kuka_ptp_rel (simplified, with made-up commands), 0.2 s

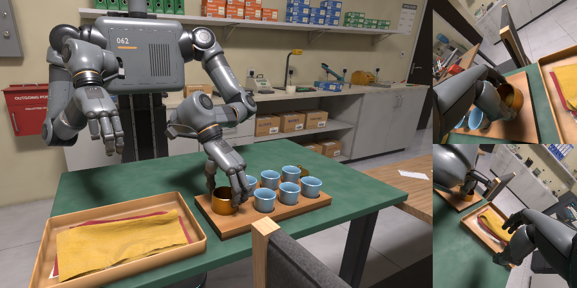R joints 2 16 -24 144 4 -103 22, 434 -151 179, 0 0 -100, 99 17 0, 61, tips 17 8 124, 27 85 125, 6 86 125, -13 40 67. L joints 31 26 -51 101 4 -93 81, 573 84 59, 0 1 -100, -91 -41 0, 57, tips 18 -11 123, 27 -84 125, 6 -84 124, -14 -43 56. Torso joints 669. Base. Camera 1052 -159 381, -86 39 -34, 42 91 1

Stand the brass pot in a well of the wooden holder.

R: GRIP(61.5)
L: PTP_REL {A1 -0.07, A2 0.01, A3 -0.04, A4 -0.06, A5 -0.06, A6 0.11, A7 0.03}
L: GRIP(54.8)
L: SET_thumb({thumb_x -0.4, thumb_y 11.2, thumb_z 0.9})
L: SET_index({index_x 0.0, index_y -5.1, index_z 0.1})
L: SET_middle({middle_x 0.0, middle_y -6.5, middle_z 0.8})
